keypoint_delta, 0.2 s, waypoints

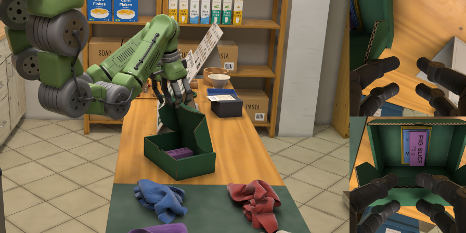R 30 513 1639, 21 97 12, -53 0 85, 20, tips 18 -18 147, 18 17 146, -18 18 146, -18 -18 146. L -6 564 1827, 25 96 16, -53 0 85, 19, tips 18 18 146, 18 -18 146, -18 -18 146, -18 18 146. Base. Camera 1592, 1 33 95, 100 -3 0

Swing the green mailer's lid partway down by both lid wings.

R493508524501501498496501506t500500499i500500500m500500500r500500500 L598529508458510480463510472t500500500i500499501m500500500r500501500 B500500500
